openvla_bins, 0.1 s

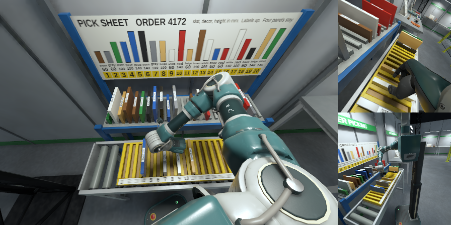R 44 181 693, -2 40 92, 100 -3 3, 14, tips 15 26 124, 15 68 126, 6 43 74, -10 40 66, -21 39 59. Base. Head -26 52. Camera 1577, 0 -61 -79

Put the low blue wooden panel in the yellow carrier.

123 116 130 142 127 128 39 128 128 128 128 128 128 128 128 128 128 128 128 128 128 128 128 128 128 128 128
